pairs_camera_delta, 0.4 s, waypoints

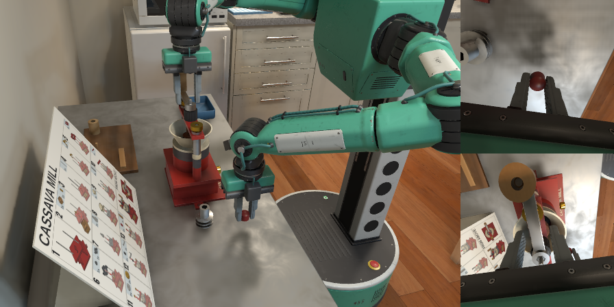R -106 -138 955, -3 87 49, 96 -12 27, 36. L 35 143 905, -4 83 55, 96 -13 26, 22. Camera 655, 5 -83 -55

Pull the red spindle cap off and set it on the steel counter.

R: position x=+0 y=-1 z=+0 rotation rx=-0.1 ry=+0.0 rz=+0.0 | L: position x=-1 y=+24 z=+16 rotation rx=-0.1 ry=-0.1 rz=+0.1 grip=-22
